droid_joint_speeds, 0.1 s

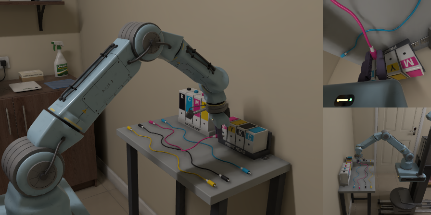R joints -5 45 -1 80 -20 56 19, 684 37 76, 13 -7 -99, 44 90 0, 11. Torso joints 485. Camera -62 -721 525, 53 79 -32, 83 -55 0

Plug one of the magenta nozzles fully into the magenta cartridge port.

[0.02, 0.11, 0.21, -0.12, -0.11, 0.01, -0.51, 1.00, 0.000]
